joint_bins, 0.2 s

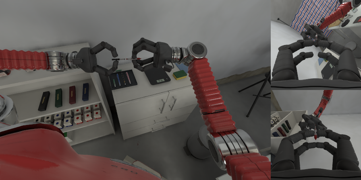R joints 47 -10 -35 72 106 -81 -65, 415 230 1224, -50 87 0, 1 0 100, 2, tips 18 -9 130, 18 9 131, -18 6 129, -18 -6 129. L joints 65 99 -92 126 24 39 79, 389 271 1214, 50 -86 3, -45 -29 -84, 11, tips 18 14 131, 18 -14 131, -18 -14 130, -18 14 130. Torso joints 571. Camera 83 36 1490, 56 30 -77, 47 -88 0

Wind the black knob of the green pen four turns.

128 128 128 128 128 128 128 0 128 128 128 128 128 128 128 128 128 128 128 128 127 128 130 127 124 128 131 3 128 126 128 128 130 128 128 130 128 128 125 128 128
